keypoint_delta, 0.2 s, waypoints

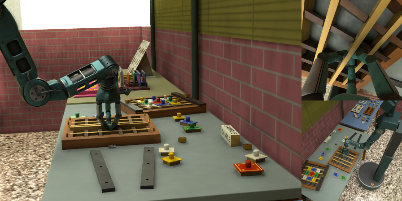R -168 393 1580, 0 100 0, 14 0 -99, 5, tips 0 -21 151, 5 3 151, -5 3 152. Base. Camera 438, -1 19 98, 100 3 0

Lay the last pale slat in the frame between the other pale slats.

R501505501498500512502500487t500522489i473485477m527485476 B500500500
